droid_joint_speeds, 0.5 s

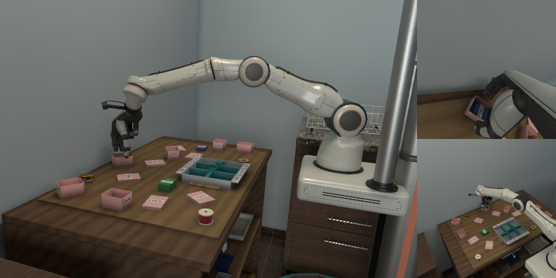R joints -14 60 47 -55 66 54, 883 111 71, 0 0 -100, 76 -65 0, 74, tips 21 19 176, 34 114 178, 9 114 178, -14 59 92, -30 55 84. Torso joints 502. Base. Camera 154 1229 459, 30 -92 -25, -95 -32 4

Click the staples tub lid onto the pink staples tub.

[0.07, -0.19, 0.27, 0.10, -0.23, -0.09, 0.46, 0.000, 0.000, 0.000, 0.000, 0.000, 0.000, 0.000, 0.000, 0.000, 0.000, -0.003, 0.004, 0.000, 0.000, 0.000, 0.000, 0.000, 0.000, 0.000]
